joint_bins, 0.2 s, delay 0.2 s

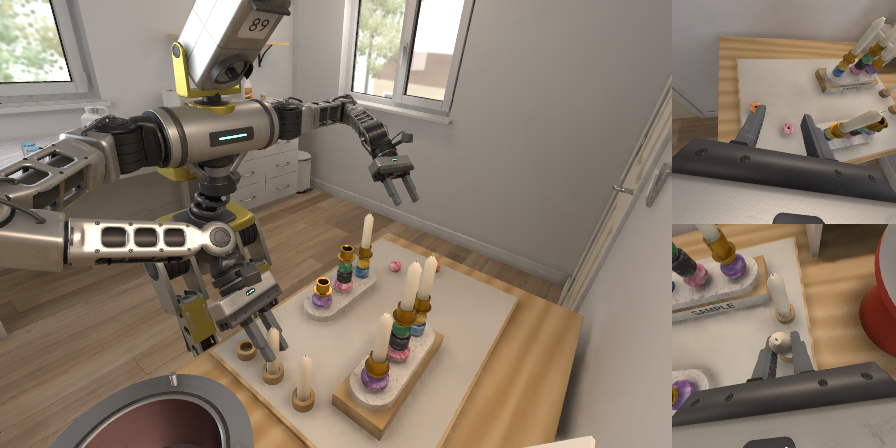R joints 85 57 -107 127 -149 65 85, 465 -192 903, 67 5 -75, 7 -100 0, 20. L joints 88 98 -92 136 -114 39 29, 422 303 1021, 74 -27 -61, -34 -94 0, 50. Torso joints 409. Base. Camera 782 -468 1372, -53 70 -47, 77 63 7

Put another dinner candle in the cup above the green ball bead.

143 126 140 138 154 133 111 0 128 128 128 128 128 128 128 116 128 128 128 128
